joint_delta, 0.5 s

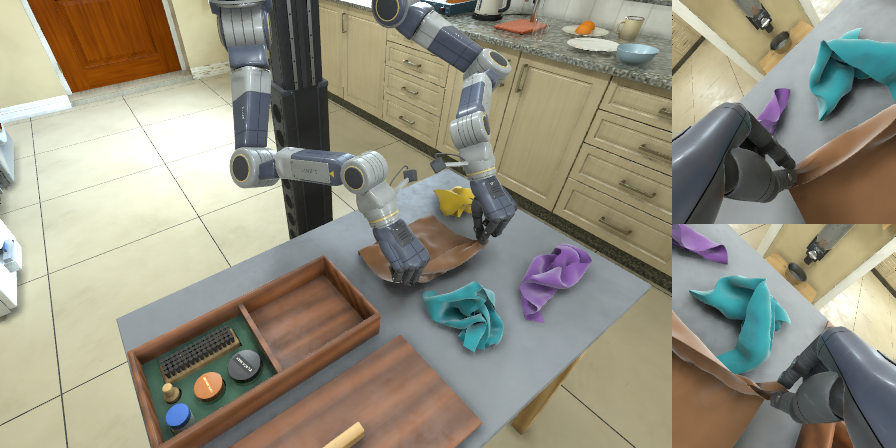R joints 25 34 -46 79 16 -67 15, 594 -143 76, 0 0 -100, 99 14 0, 0, tips 13 41 125, 17 52 126, 6 45 63, -10 42 56, -22 41 51. L joints 27 61 -90 76 31 -60 56, 594 76 78, 0 0 -100, -100 9 0, 0, tips 12 -40 125, 16 -53 126, 6 -45 63, -10 -43 56, -22 -42 51. Torso joints 635. Base. Camera 954 -519 654, -65 39 -65, 53 85 -3

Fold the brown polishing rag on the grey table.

R491512503479505511500500t503520493i503482492m500499500r500500500l501500500 L491508497479509514498500t505480493i504520492m500501501r500500500l501500500 B500500500
